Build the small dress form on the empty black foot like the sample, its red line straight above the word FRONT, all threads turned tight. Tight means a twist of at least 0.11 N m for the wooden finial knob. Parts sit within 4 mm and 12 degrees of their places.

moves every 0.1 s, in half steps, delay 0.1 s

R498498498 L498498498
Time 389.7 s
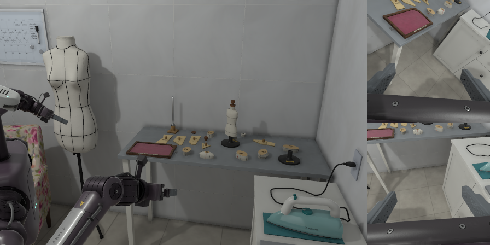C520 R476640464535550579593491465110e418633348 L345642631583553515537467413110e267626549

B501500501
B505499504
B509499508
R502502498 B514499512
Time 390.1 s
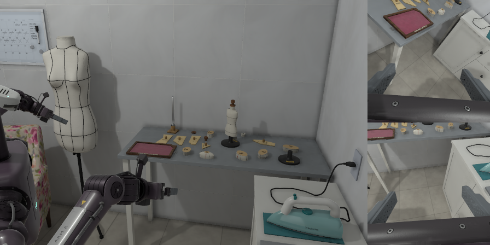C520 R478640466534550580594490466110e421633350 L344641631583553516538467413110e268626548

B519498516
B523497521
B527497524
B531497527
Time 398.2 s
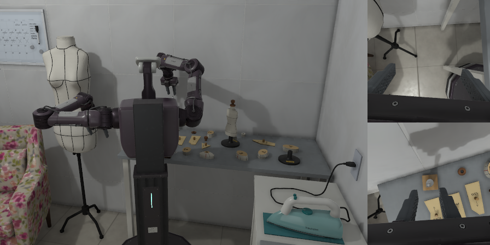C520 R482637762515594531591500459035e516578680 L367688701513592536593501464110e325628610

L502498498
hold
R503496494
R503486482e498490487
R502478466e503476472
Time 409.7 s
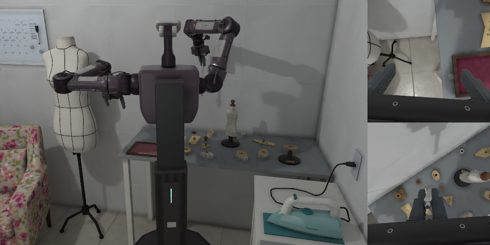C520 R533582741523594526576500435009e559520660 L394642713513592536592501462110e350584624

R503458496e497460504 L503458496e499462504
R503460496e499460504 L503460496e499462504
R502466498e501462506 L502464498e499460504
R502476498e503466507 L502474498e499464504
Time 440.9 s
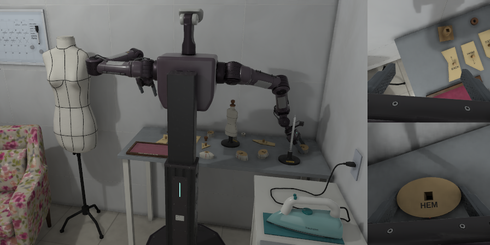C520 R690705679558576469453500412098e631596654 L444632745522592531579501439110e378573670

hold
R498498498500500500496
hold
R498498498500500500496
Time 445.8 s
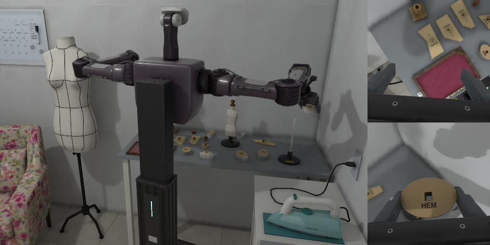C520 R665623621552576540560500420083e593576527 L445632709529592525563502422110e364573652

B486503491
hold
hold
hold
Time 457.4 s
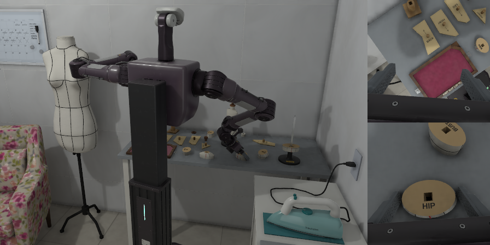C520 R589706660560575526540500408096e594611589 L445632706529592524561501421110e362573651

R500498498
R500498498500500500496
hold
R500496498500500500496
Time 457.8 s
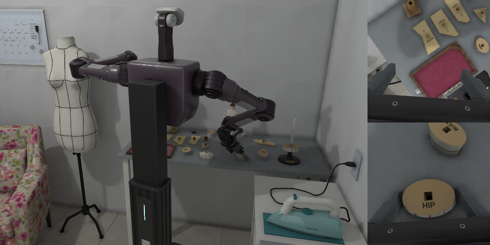C520 R589705660560575526540500408091e594611589 L445632706529592524561501421110e362573651

R500484498
R503470496500498500496
R510452492500492500500
R520436490500484502496
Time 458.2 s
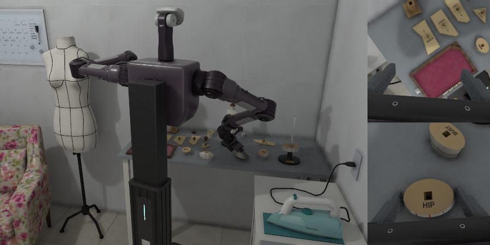C520 R590701660560575527541500409087e597609586 L445632706530592524561501421110e362573651

R531424485500478502500e541428455
R540414481500472500496
R544412480500470500500
R544414480500468502496
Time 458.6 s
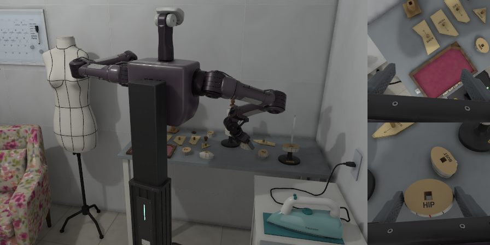C520 R597683657553576537557500418084e605592571 L445632706530592524561501421110e362573651

R544414480500466502500
R547414478500466500496
R549416479500466498500
R551416479500466500500
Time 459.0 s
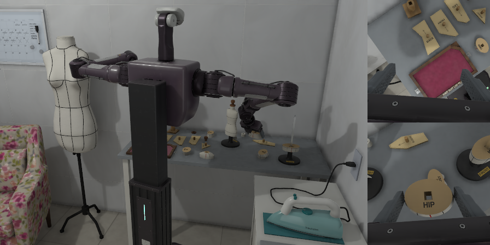C520 R607664652541576549576500435082e603580547 L445632706530592524561501421110e362573651

R551420477500466500506
R553422475502466500500
R555422476502468500500
R557426476500470498500
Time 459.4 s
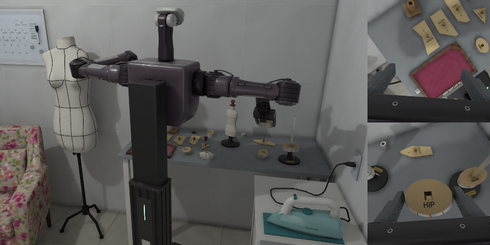C520 R619647647527576559590501457082e596576531 L445632706529592524561501421110e362573651

R557434480500474498500
R554444484500478500500
R545460490500484500500
R529476495500490500500
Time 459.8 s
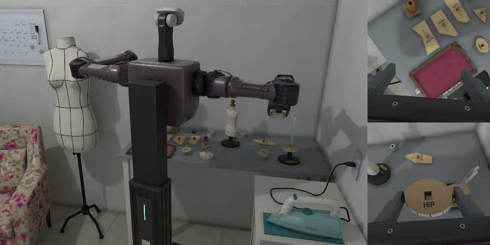C520 R632633643516576564597500475082e595575529 L445632706529592524561501421110e363573651

R514488499
hold
hold
hold
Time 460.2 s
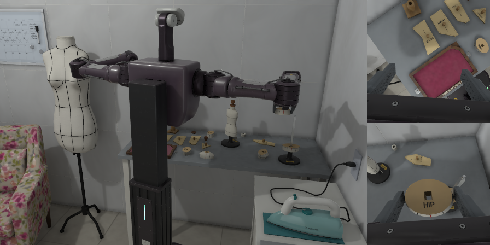C520 R635631643514576564598500478082e595575530 L446632706529592524561501421110e362573651

hold
hold
R496500499
R496500499
hold
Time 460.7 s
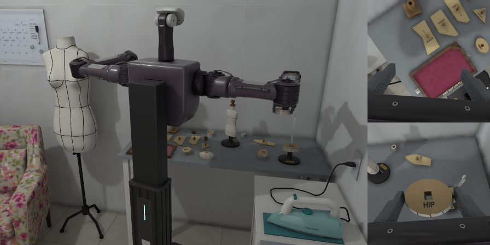C520 R635631643514576564598500478082e595575530 L446632706529592524561501421110e363573651

hold
R514500503500496500500
R531500508
R550500515502494500500
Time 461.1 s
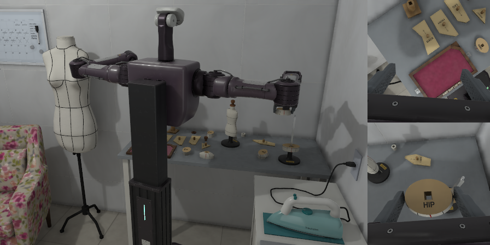C520 R638631644513576564598500480082e597576532 L445632706529592524561501421110e362573651

R561500520500492500500
R559500519500494500500
R552498516500496498500
R537500509
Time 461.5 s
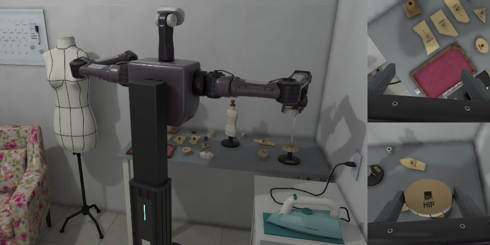C520 R652632649509576565599501485082e601577542 L446632706529592524561501421110e363573651

R524504504
R512512502500500500500
R504520501
R500524500
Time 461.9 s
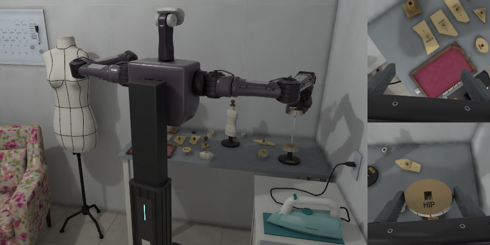C520 R655635650509576565599501485082e602577545 L445632706529592524561502421110e362573651

R498522498
R498514498
R498508498
R496508499
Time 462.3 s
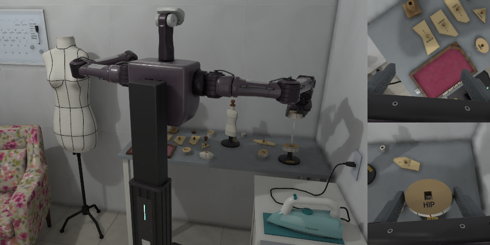C520 R656639650509576565599501485082e602578545 L446632706529592524561501421110e362573651

R496508499
R496516497
R498528498498498500506
R498552498498498502506
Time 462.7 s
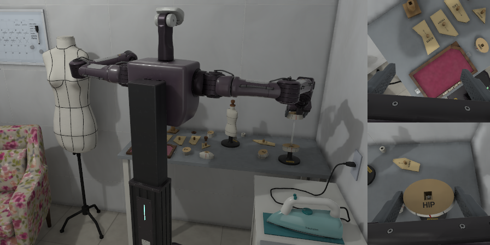C520 R655641650510575566599500485087e602578545 L445632706530592524561501421110e362573651

R500566498498500502506
R498568500500500500506
R496566497500500498506e505508515
R496566497500500498506e506508521
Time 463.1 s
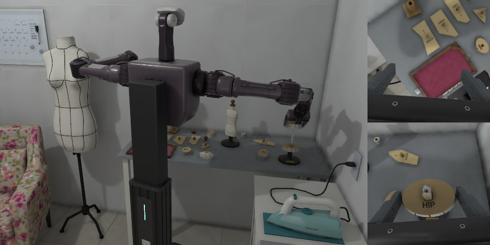C520 R655657650509576565599500486091e603580548 L446632706529592524561501421110e362573651

R496564497502500500506
R498568498
R498568498500500500506
R498560498
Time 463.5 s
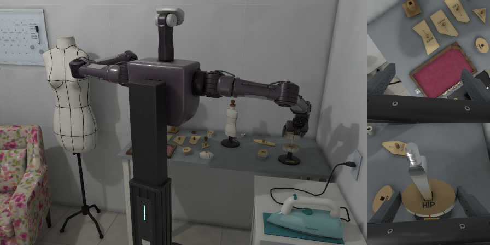C520 R655673650508575565599501486093e604584553 L446632706529592524561501421110e362573651

R498550498
R496534497
R496520497500500498515
R498508498
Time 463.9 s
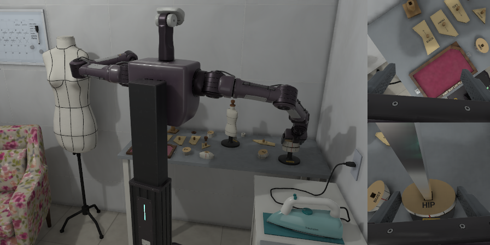C520 R655681649509575565599500486107e604587556 L446632706529592524561501421110e362573651

hold
hold
hold
R498498500
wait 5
R496496499
hold
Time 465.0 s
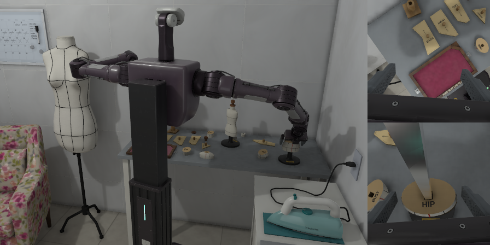C520 R655682650509575565599500486108e604588557 L446632706529592524561501421110e362573651

hold
hold
R498488487
R497478475500502500500
R492466464500504500500
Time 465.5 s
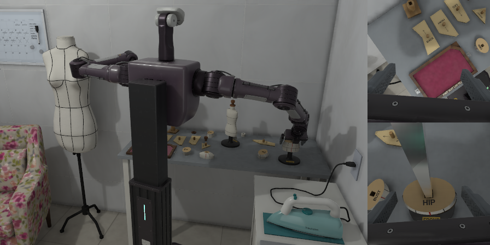C520 R655680647509575565599500485108e604586553 L446632706529592524561501421110e362573651

R489454459498508500488
R480438466498516502500
R470428478498522502500
R458422494496528501500
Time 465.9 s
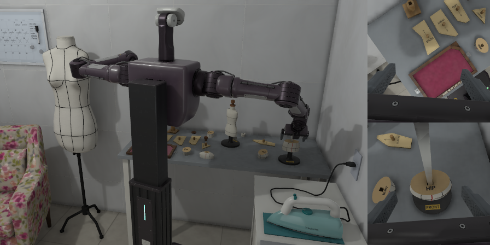C520 R651667640517576562597500474108e601579541 L446632706529592524561502421110e362573651

R450422507496532501500
R444426514496534501500
R441432513495534503500
R437436509497532504500
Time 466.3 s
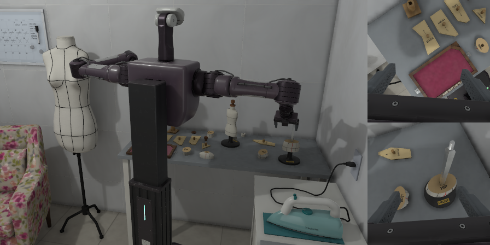C520 R639651642531579554587500450096e598576535 L445632706529592524561501421110e363573651

R434440506498532502500
R430442503498534502500
R427442501498532502500
R427448497498528502500
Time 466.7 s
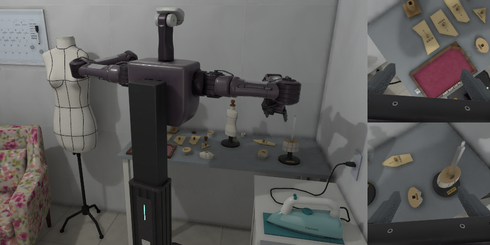C520 R624637643542580544572500430096e600576539 L445632706529592524561501421110e363573651

R436456494498524502500
R452468493500518502500
R469480494500512502500
R483492495
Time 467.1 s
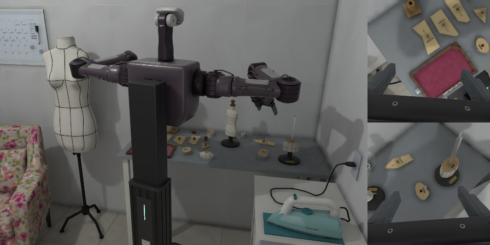C520 R613630642548580537561501421096e603577547 L445632706529592524561501421110e363573651

R494498497
hold
hold
hold
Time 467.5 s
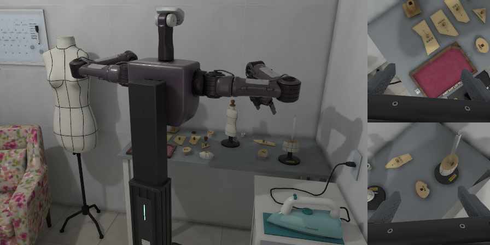C520 R613630642547580536561500420096e603577548 L445632706529592524561501421110e362573651

hold
R498500500
hold
R498500498
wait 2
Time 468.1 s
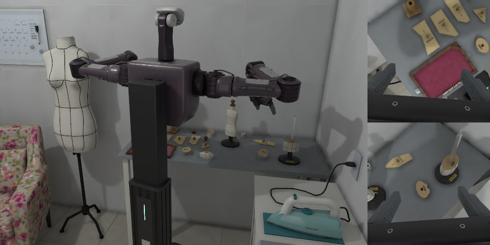C520 R613630642547580536561500420096e603577548 L445632706529592524561501421110e362573651

L498498498
R498490498e501484504 L498488498e501492504
R498474498e501468504 L498474498e501476504
R500458498e501460504 L498460498e501462504
R499450496e501458506 L498450498e503458505
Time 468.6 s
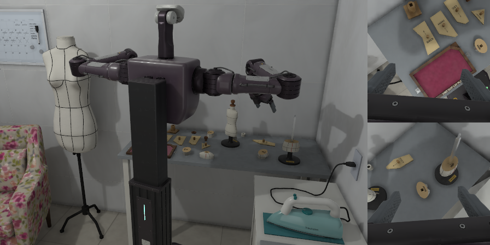C520 R613625642547580536561500420096e603571548 L445627706529592524561501421110e362568651

R498450498e503460507 L499450496e503462507
R498460498e501462506 L500458498e503466505
R500466498e501466504 L500466498e501468506
R500468498e501470504 L498470498e501470504
